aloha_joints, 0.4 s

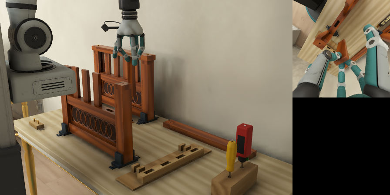R joints 0 -2 130 0 52 5, 434 0 410, 1 -1 -100, 100 -8 1, 10, tips 0 -12 146, 89 -29 145, 7 12 145, -7 11 146, -89 -29 145. Torso joints 756. Base. Camera -218 -1112 650, 52 80 -30, 84 -55 -1
[-0.001, -0.036, 2.262, -0.007, 0.906, 0.082, 0.06, 0.000, -0.012, 0.146, 0.089, -0.029, 0.145, 0.007, 0.012, 0.145, -0.007, 0.011, 0.146, -0.089, -0.029, 0.145, 0.756, 0.000, 0.000, 0.000]

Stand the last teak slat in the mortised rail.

[-0.117, -0.239, 2.464, -0.002, 0.913, -0.027, 0.08, 0.000, 0.018, 0.123, 0.089, -0.029, 0.146, -0.001, -0.011, 0.128, 0.002, -0.016, 0.127, -0.089, -0.028, 0.145, 0.756, 0.000, 0.000, 0.000]
